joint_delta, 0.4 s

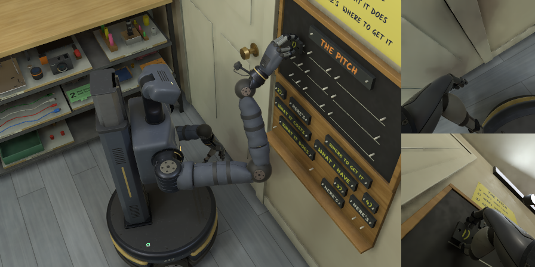R joints 92 13 -27 102 5 -58 37, 555 -82 1180, 96 27 1, 0 -2 100, 38, tips 14 19 124, 24 72 125, 7 73 125, -10 43 56, -22 41 51. L joints -17 16 -21 132 -5 -100 47, 293 169 332, -32 -13 -94, -86 -37 35, 96, tips 15 12 123, 21 -106 124, 4 -106 125, -13 -107 122, -28 -104 102. Torso joints 272. Base. Camera 72 -1356 2207, 7 67 -73, 98 -17 -6

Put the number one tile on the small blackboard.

R498494497479494519500485t504531491i498486496m499485495r500500500l500500501 B500500500
